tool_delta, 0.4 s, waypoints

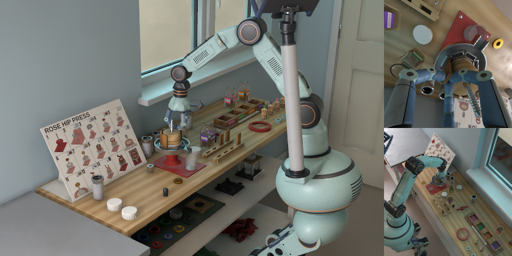R -52 895 2098, -6 100 -6, -61 -8 -79, 6, tips 0 -14 132, 7 7 130, -7 7 130. Base. Camera 1041, 0 39 92, 100 -1 0

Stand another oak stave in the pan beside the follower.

R500500500500500500516t500490500i510505500m490506500
